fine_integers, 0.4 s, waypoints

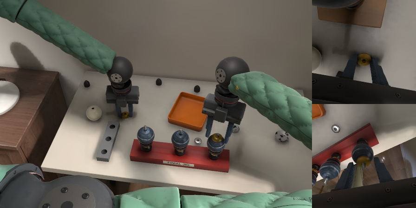R 566 -415 139, -26 4 -96, -15 -99 0, 46. L 687 -66 13, 0 0 -100, 23 -97 0, 31. Base. Camera -78 -430 913, 67 21 -71, 28 -96 -2
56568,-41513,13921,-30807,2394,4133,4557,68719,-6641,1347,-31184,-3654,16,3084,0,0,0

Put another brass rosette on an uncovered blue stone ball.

60514,-43923,18049,-30768,3712,3366,4557,65673,-9588,7233,-31200,-3651,-13,2108,-2,4,0
